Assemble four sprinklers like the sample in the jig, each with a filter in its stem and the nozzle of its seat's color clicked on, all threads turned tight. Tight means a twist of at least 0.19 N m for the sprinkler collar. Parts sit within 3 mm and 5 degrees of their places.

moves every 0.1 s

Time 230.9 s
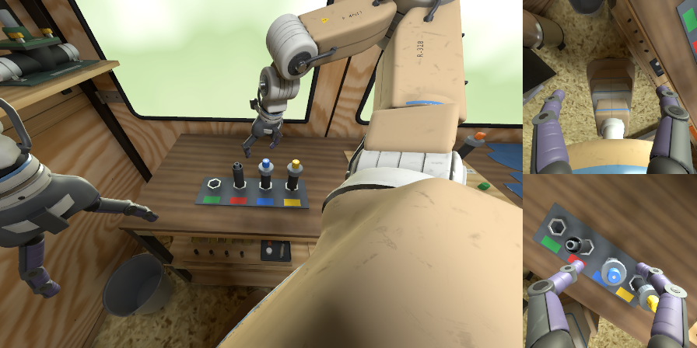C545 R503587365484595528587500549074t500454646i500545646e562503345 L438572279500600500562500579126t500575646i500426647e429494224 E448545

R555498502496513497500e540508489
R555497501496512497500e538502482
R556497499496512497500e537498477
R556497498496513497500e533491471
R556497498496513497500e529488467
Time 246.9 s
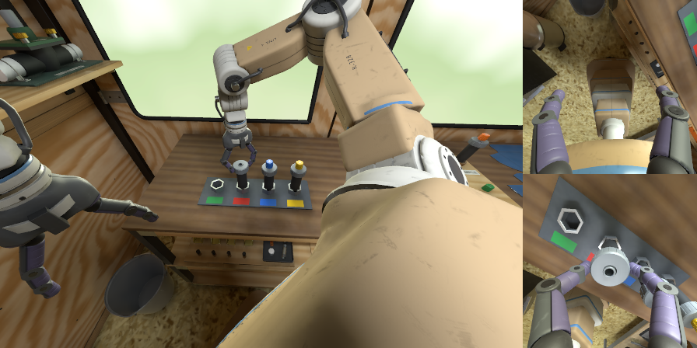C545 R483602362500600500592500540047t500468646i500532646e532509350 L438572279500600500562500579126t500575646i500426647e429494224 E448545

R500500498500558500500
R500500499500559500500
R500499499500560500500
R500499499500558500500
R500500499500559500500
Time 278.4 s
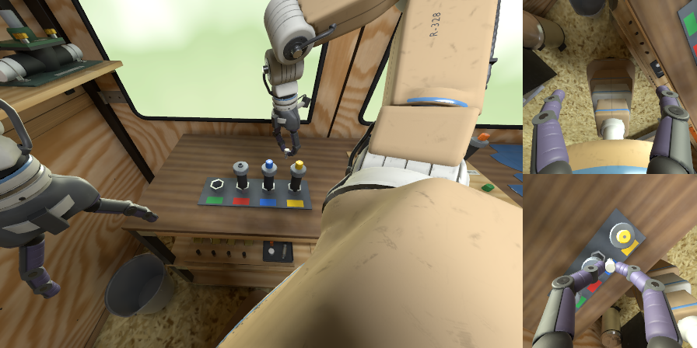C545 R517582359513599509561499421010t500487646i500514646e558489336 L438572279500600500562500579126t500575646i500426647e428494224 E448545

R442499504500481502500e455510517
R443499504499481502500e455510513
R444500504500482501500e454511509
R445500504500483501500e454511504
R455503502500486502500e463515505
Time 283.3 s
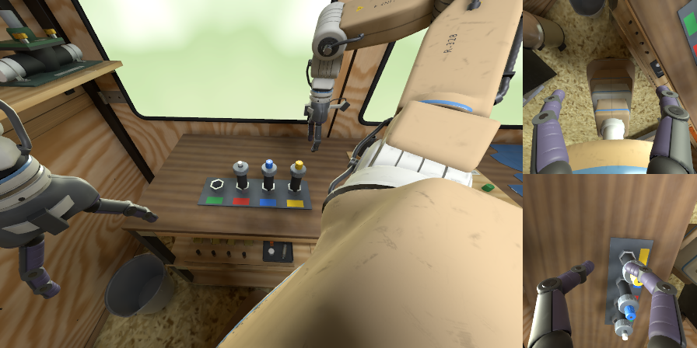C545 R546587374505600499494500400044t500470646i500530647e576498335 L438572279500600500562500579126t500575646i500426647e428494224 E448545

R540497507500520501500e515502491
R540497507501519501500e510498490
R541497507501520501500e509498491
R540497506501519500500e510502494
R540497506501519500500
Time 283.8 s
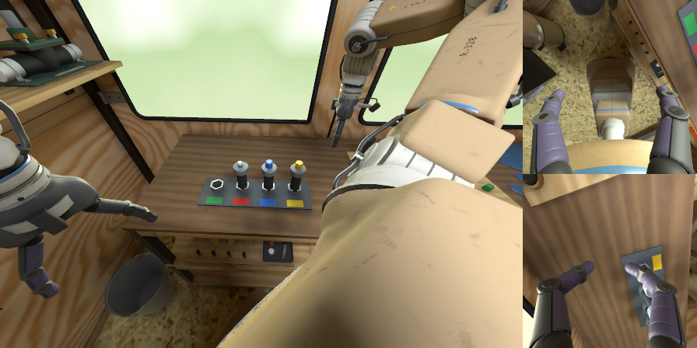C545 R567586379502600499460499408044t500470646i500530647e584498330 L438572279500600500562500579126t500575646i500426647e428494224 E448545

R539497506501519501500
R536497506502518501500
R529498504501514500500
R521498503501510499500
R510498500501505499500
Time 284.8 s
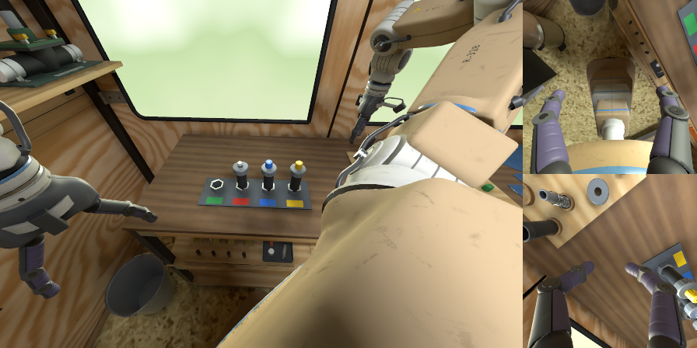C545 R584586382500600500435500424044t500470646i500530647e588501328 L437572279500600500562500579126t500575646i500426647e428494224 E448545

hold
B498498500
B493495500
B487491500
B481486500
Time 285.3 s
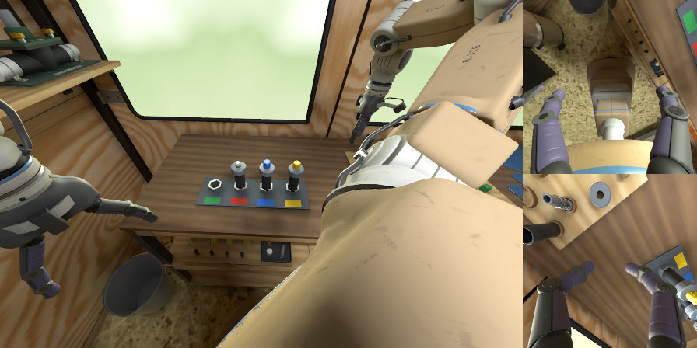C545 R585586382500600500435500424044t500470646i500530647e589501328 L438573279500600500562500579126t500575646i500426647e429494224 E448545

B476482500
B471479500
B467476500
B462472500
B458470500
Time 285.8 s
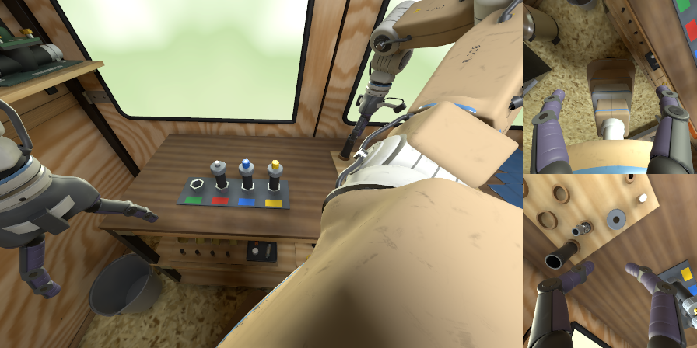C545 R585586382500600500435500424044t500470646i500530647e588501328 L438572279500600500562500579126t500575646i500426647e428494224 E448545

B455467499
B452465499
B452465500
B449463500
B449463500
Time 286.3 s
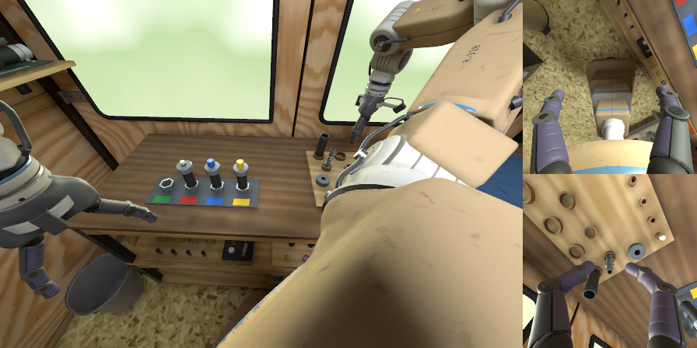C545 R584586382500600500435500424044t500470646i500530647e588501328 L438572279500600500562500579126t500575646i500426647e428494224 E448545

B449463500
B449463499
B451464499
B454466500
B456468500
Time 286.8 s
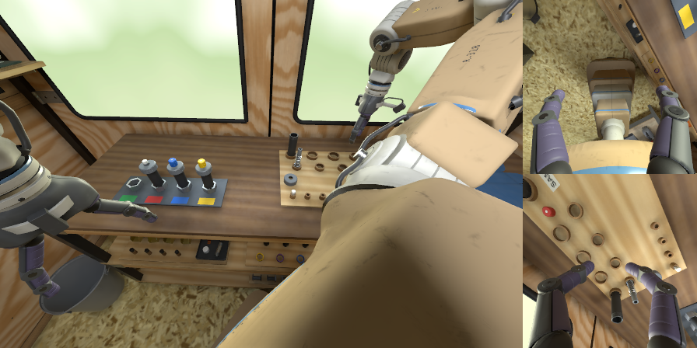C545 R584586382500600500435500424044t500470646i500530647e587501328 L437572279500600500562500579126t500575646i500426647e427494224 E448545

B459470500
B464473500
B468476500
B472480499
B477484500
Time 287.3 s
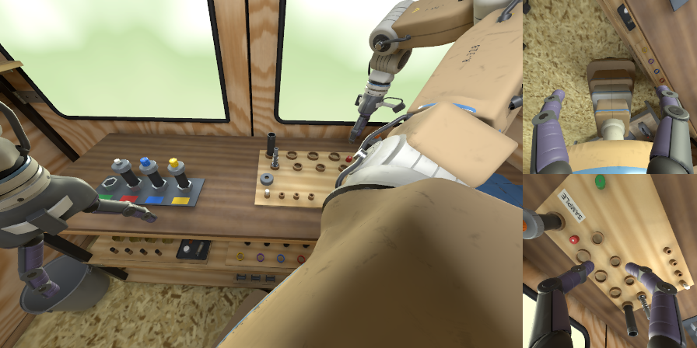C545 R584586382500600500435500424044t500470646i500530647e587501328 L437572279500600500562500579126t500575646i500426647e427494224 E448545

B483488500
B488491500
B494495500
hold
hold
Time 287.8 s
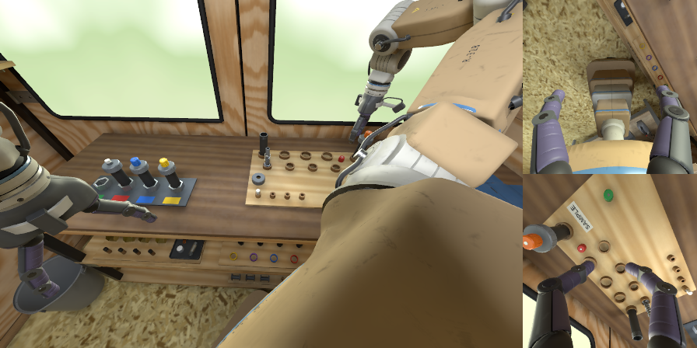C545 R584586382500600500435500424044t500470646i500530647e587501328 L437573279500600500562500579126t500575646i500426647e427494224 E448545

hold
hold
hold
hold
hold
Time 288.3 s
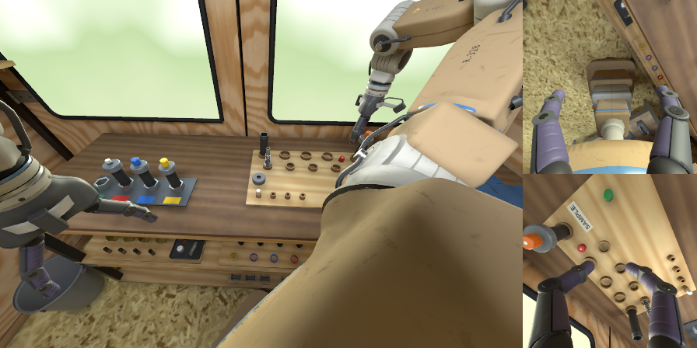C545 R584586382500600500435500424044t500470646i500530647e588501328 L437572279500600500562500579126t500575646i500426647e428494224 E448545

R504502509
R509506521
R513511533
R516514540
R517520541
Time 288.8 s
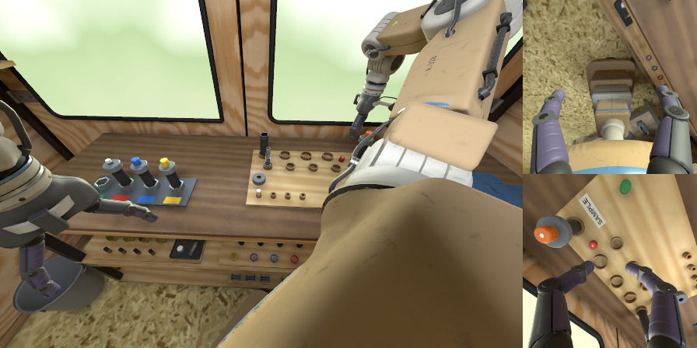C545 R589590395500600499435499424044t500470646i500530647e578507340 L437572279500600500562500579126t500575646i500426647e428494224 E448545

R515525537
R511527525
R507524510e496522509
R502514501502499500500
R500505499
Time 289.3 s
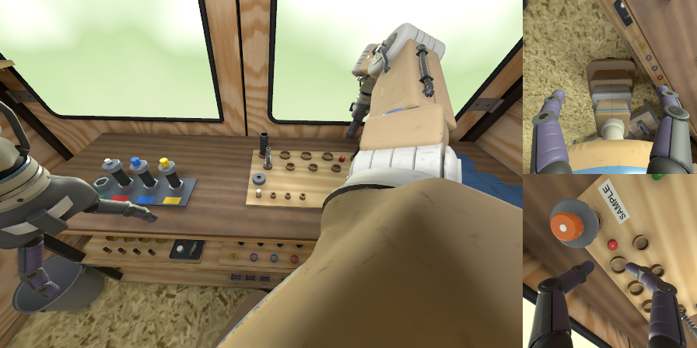C545 R594602406500600499435499424044t500470646i500530647e571521350 L438572279500600500562500579126t500575646i500426647e428494223 E448545

hold
hold
hold
hold
R500498496
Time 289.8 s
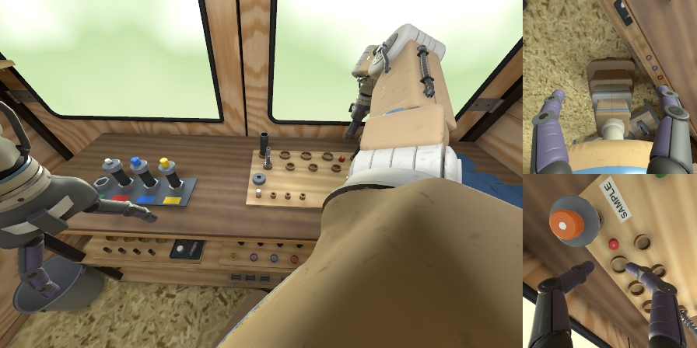C545 R594603406500600500435500424044t500470646i500530647e571521350 L437572279500600500562500579126t500575646i500426647e428494224 E448545

hold
R500497496
hold
hold
hold
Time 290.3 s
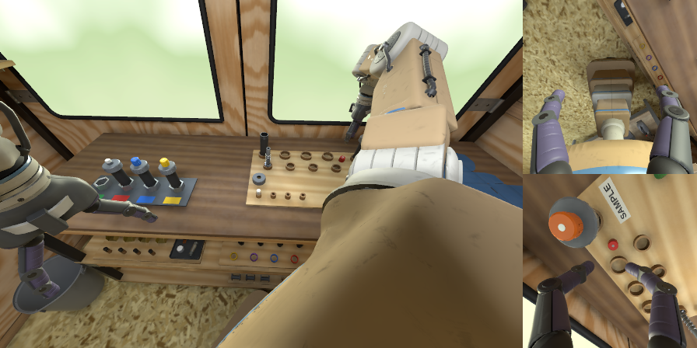C545 R594603406500600500435500424044t500470646i500530647e572521349 L437572279500600500562500579126t500575646i500426647e428494224 E448545

R500507497t500504500i500495500
R500516496
R500523494t500504500i500495500
R499526494t500503500i500496499
R500528494t500499500i500499500
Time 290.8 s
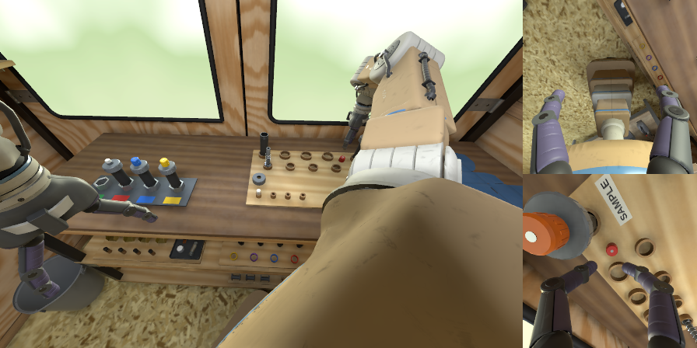C545 R594612405500600500435500424034t500474646i500525646e573525350 L438572279500600500562500579126t500575646i500426647e428494224 E448545

R500526494t500503500i500494499
R500526495t500500501i500500501
R500524495t500501500
R500520496
R500516497
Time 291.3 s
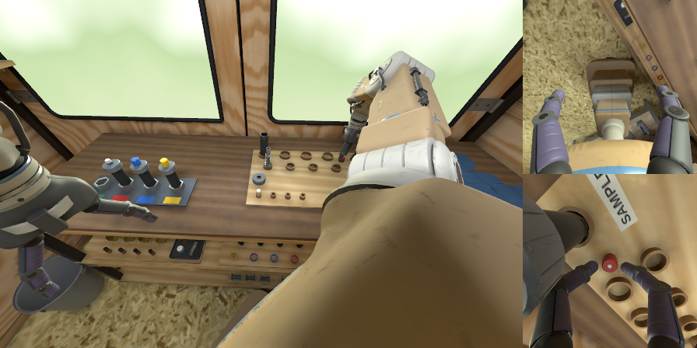C545 R594626404500600499435500424031t500475646i500523647e574532351 L437572279500600500562500579126t500575646i500426647e428494224 E448545

R500508498i500501500
R500501497
hold
hold
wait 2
Rt500504500i500494499
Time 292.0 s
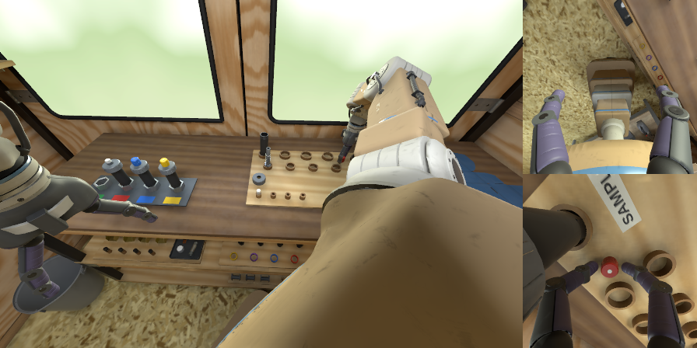C545 R594629404500600500435500424032t500475646i500524647e574534351 L437572279500600500562500579126t500575646i500426647e428494224 E448545

hold
Rt500504500i500494500
Rt500504500i500495500
Rt500504500i500496500
Rt500501500i500498500
Rt500509496i500485494
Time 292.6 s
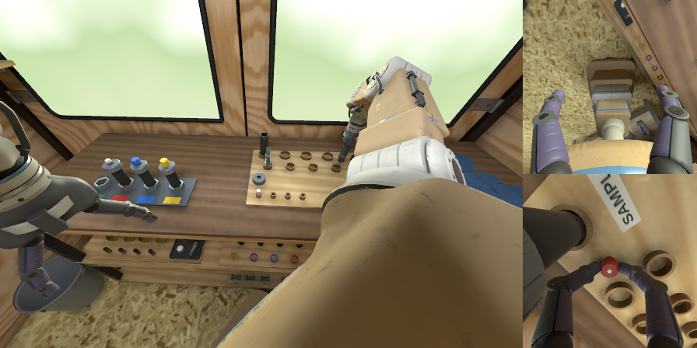C545 R594629404500600500435500424021t500481646i500518647e574534351 L437572279500600500562500579126t500575646i500426647e428494224 E448545

Rt500519491i500471485
Rt500525487i500463478
Rt500524488i500464479
R498491497t500524488
R496480496500498500500
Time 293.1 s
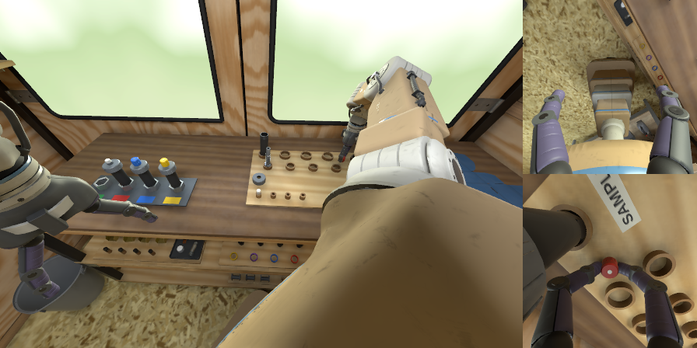C545 R593628404500600500435500424017t500483645i500516646e574533351 L437572279500600500562500579126t500575646i500426647e428494224 E448545

R490473493500493500500
R482473488500486500500
R476477484500482500500
R474481482500480500500
R474485483499480500500
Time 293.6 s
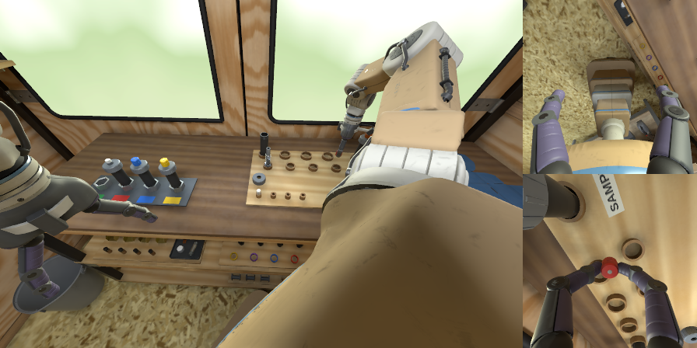C545 R584617399501600501456501410017t500483645i500516646e577520346 L437572279500600500562500579126t500575646i500426647e428494224 E448545

R474486484499480500500
R473486484499480500500
R474486484499480500500
R474486484499480501500
R473486484500480501500
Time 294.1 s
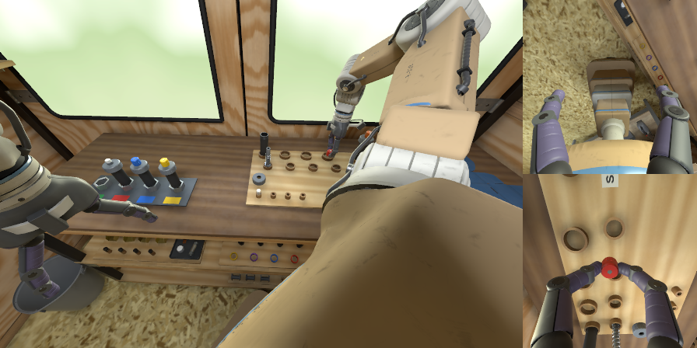C545 R570611392501600500491500400017t500483645i500516646e575509343 L438572279500600500562500579126t500575646i500426647e428494224 E448545

R473486485500480500500
R473486485500480500500
R474487485499480501500
R474486485499480501500
R474486485499480500500
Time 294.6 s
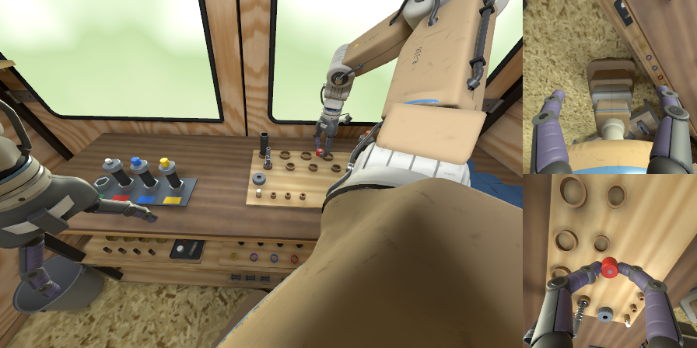C545 R556604385501600500526500404017t500483645i500516646e571500340 L438572279500600500562500579126t500575646i500426647e428494224 E448545

R474486485500480500500
R474487485500480500500
R473486484499480501500
R473487485499480501500
R474487485499480500500e492494499
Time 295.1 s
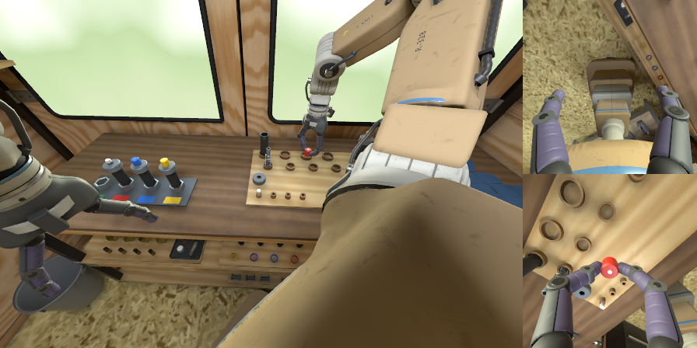C545 R542598377501600500559500419017t500483645i500516646e566493337 L438572279500600500562500579126t500575646i500426647e428494224 E448545

R474487485500480500500e495497500
R474486485500480501500e496499500
R474486485499480501500e497501502
R474487485499480500500e495503504
R474487485500480500500e492501504
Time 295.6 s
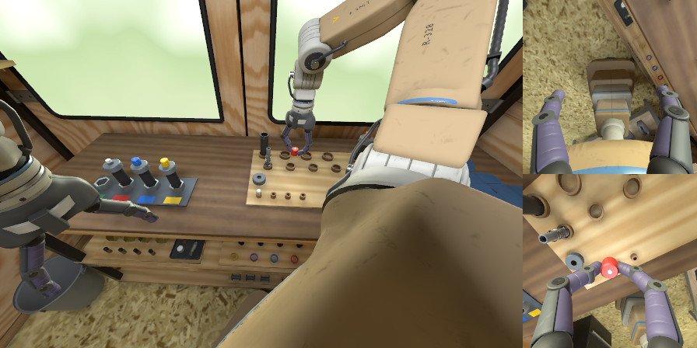C545 R529592370501600500584500446017t500483645i500516646e564492337 L438572279500600500562500579126t500575646i500426647e428494224 E448545

R474487486500481500500e491500503
R473486485500480500500e489500504
R474487485499480500500e488500504
R474486485499480501500e487499504
R475487486499481501500e487501505
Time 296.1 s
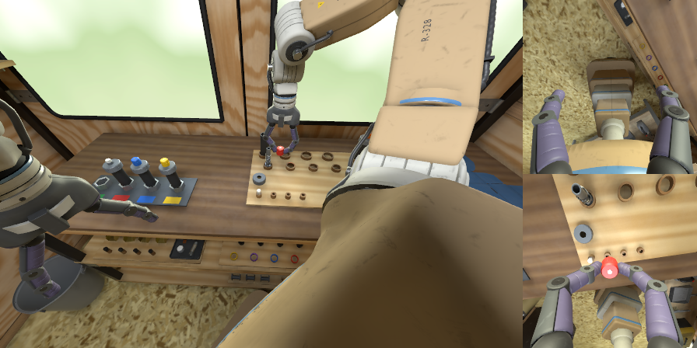C545 R515586363501600500598499479017t500483645i500516646e559491338 L438572279500600500562500579126t500575646i500426647e428494224 E448545

R478489487500483500500e488503505
R484492490500488500500e490503504
R489494493500492500500e493501503
R496496496
hold
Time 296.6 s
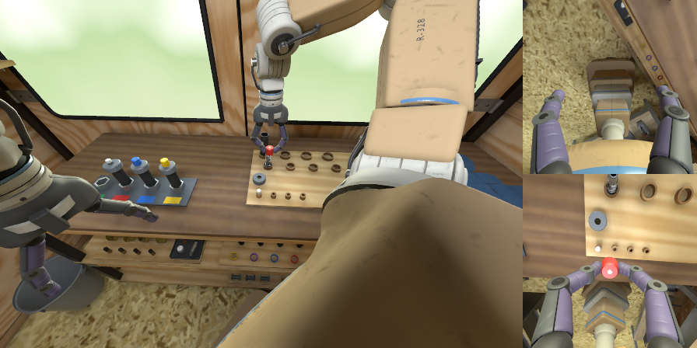C545 R507582360501600500600499499017t500483645i500516646e555492339 L438572279500600500562500579126t500575646i500426647e429494224 E448545

R500498499499500501500
hold
hold
hold
hold
R501499498501500500500
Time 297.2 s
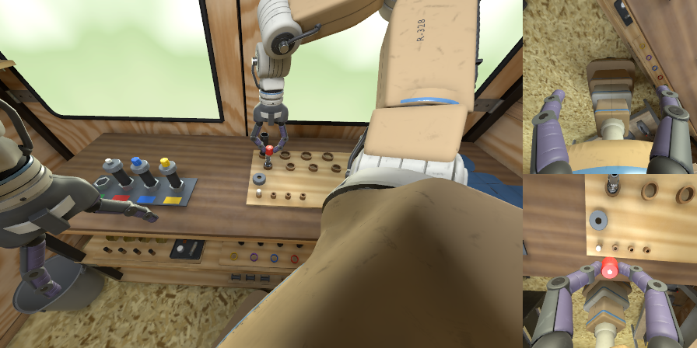C545 R507582360500600500600500499017t500483645i500516646e555492339 L438573279500600500562500579126t500575646i500426647e428494224 E448545

R501498499
R501498500
hold
hold
hold
B501501500
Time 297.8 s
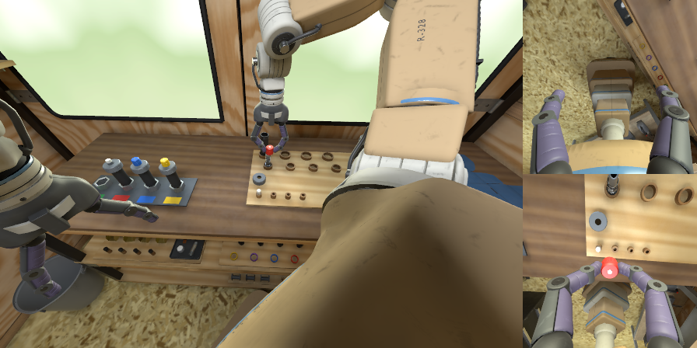C545 R508582360500600500600500499017t500483645i500516646e556492339 L438573279500600500562500579126t500575646i500426647e428494224 E448545

B504503500
B508506500
B514510500
B519514500
B523518500
